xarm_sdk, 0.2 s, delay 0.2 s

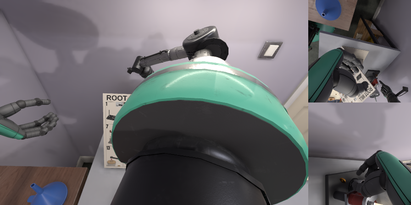R 187 -729 107, -34 16 -93, -36 -93 -2, 8, tips 15 31 125, 16 63 126, 6 44 74, -10 40 66, -21 39 59. L 419 -286 283, -27 -95 -17, 1 -18 98, 30, tips 15 -24 124, 21 -69 126, 4 -69 125, -12 -70 122, -28 -72 109. Base. Head -73 38. Camera 44 -83 565, 20 -76 -62, -96 -29 4
right.set_servo_cartesian([187.5, -728.8, 107.4, -178.5, 22.2, -20.7])
right.set_gripper_position(68)
right.move_thumb(15.0, 30.5, 124.6)
right.move_index(15.7, 62.8, 125.9)
right.move_middle(6.2, 43.5, 73.9)
right.move_ring(-9.8, 40.1, 65.7)
right.move_little(-21.4, 39.1, 59.3)
left.set_servo_cartesian([419.3, -286.3, 283.4, 100.0, 3.5, -15.5])
left.set_gripper_position(263)
left.move_thumb(15.3, -24.3, 124.3)
left.move_index(20.9, -69.2, 125.6)
left.move_middle(4.1, -68.9, 125.4)
left.move_ring(-12.4, -69.8, 121.7)
left.move_little(-27.5, -72.0, 109.1)
base.move(0.0, 0.0, 0.0)
head.move(-73.3, 37.8)

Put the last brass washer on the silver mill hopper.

right.set_servo_cartesian([179.0, -730.6, 77.8, -178.1, 29.1, -29.6])
right.set_gripper_position(67)
right.move_thumb(15.2, 30.5, 124.7)
right.move_index(15.6, 62.7, 125.9)
right.move_middle(6.1, 43.6, 74.0)
right.move_ring(-9.9, 40.1, 66.1)
right.move_little(-21.1, 39.0, 59.3)
left.set_servo_cartesian([419.3, -286.2, 283.4, 99.9, 3.5, -15.5])
left.set_gripper_position(264)
left.move_thumb(15.2, -24.4, 124.0)
left.move_index(20.9, -68.4, 125.1)
left.move_little(-27.5, -71.9, 109.1)
base.move(0.1, 0.1, 0.0)
